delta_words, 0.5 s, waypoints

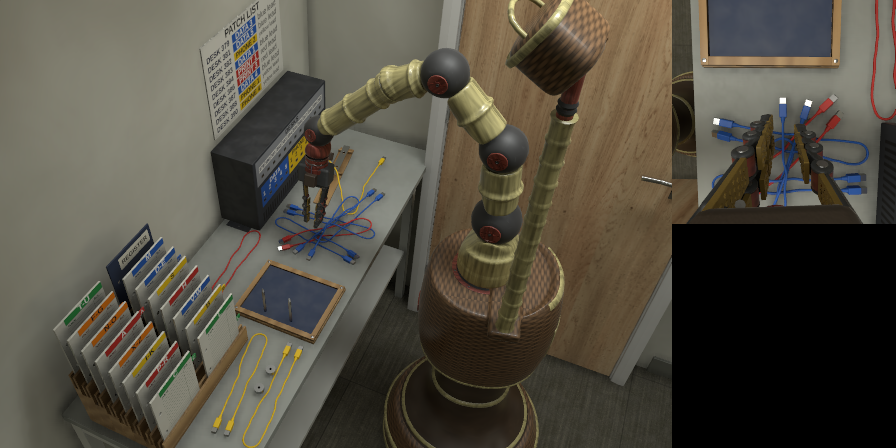R -69 1365 1399, -8 98 -17, -93 -1 38, 24. Camera 2308, 0 71 71, 100 0 0

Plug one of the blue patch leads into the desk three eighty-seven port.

R right 1 down 122 near 6 tipnear 1 cw 2
